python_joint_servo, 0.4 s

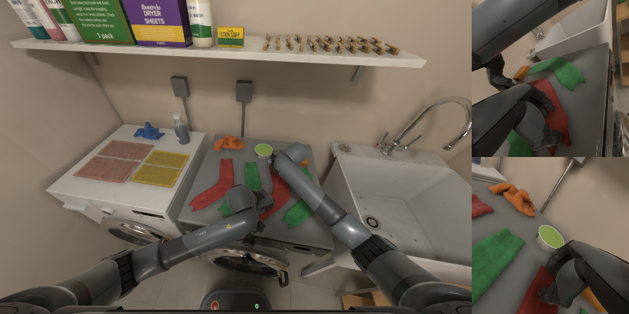R joints 24 30 -30 91 17 -64 36, 646 -195 880, 1 1 -100, 100 2 1, 38, tips 17 19 123, 26 73 125, 6 74 125, -15 74 121. L joints 20 19 -62 112 14 -68 23, 414 -103 872, 0 0 -100, -63 77 0, 38, tips 17 -20 124, 26 -73 124, 6 -74 125, -15 -74 121. Torso joints 721. Base. Head 0 46. Camera 131 0 1477, 70 0 -72, 0 -100 0
right.servo_j([0.411, 0.515, -0.527, 1.590, 0.291, -1.121, 0.631])
right.gripper.move(0.038)
right.move_thumb(0.017, 0.019, 0.123)
right.move_index(0.026, 0.073, 0.125)
right.move_middle(0.006, 0.074, 0.125)
right.move_ring(-0.015, 0.074, 0.121)
left.servo_j([0.357, 0.338, -1.077, 1.958, 0.236, -1.184, 0.409])
left.gripper.move(0.038)
left.move_thumb(0.017, -0.020, 0.124)
left.move_index(0.026, -0.073, 0.124)
left.move_middle(0.006, -0.074, 0.125)
left.move_ring(-0.015, -0.074, 0.121)
torso.move(0.721)
base.move(0.000, 0.000, 0.000)
head.move(0.001, 0.799)

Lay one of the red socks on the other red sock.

right.servo_j([0.374, 0.520, -0.528, 1.626, 0.273, -1.123, 0.641])
right.gripper.move(0.037)
right.move_index(0.026, 0.074, 0.124)
left.servo_j([0.362, 0.329, -1.079, 1.933, 0.236, -1.170, 0.408])
left.move_thumb(0.017, -0.020, 0.123)
left.move_ring(-0.015, -0.075, 0.121)
